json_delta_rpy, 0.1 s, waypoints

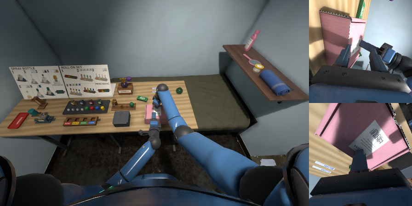R 641 -36 110, 10 14 -98, -81 58 0, 0. L 527 -11 136, 94 -1 -35, 35 -1 94, 52. Base. Head -2 52. Camera 105 -3 854, 61 -2 -79, -3 -100 0

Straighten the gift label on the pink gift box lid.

{"right": {"position": {"x": -6.2, "y": 0.7, "z": 2.7}, "rotation": {"roll": 0.2, "pitch": -0.3, "yaw": 0.7}}, "left": {"position": {"x": -13.0, "y": 21.1, "z": 8.1}, "rotation": {"roll": -0.1, "pitch": -0.4, "yaw": 0.3}, "grip": 0.98}, "base": {"forward": 0.0, "left": 0.6, "turn_left": 0.0}, "head": {"pan": -0.5, "tilt": 0.1}}
